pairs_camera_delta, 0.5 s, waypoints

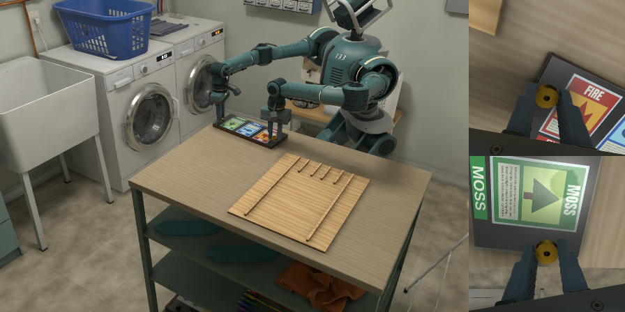R -59 -171 1832, 1 85 53, -32 51 -80, 23. L 159 -79 1686, 0 84 53, -91 -23 35, 24. Base. Camera 875, 1 -85 -53

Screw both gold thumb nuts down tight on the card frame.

R: position x=+1 y=+0 z=+0 rotation rx=+0.5 ry=+56.1 rz=+36.0 grip=-8 | L: position x=+1 y=+0 z=+0 rotation rx=+0.0 ry=+57.0 rz=+35.6 grip=-10 | base forward=+0 left=+0 turn_left=+0.0
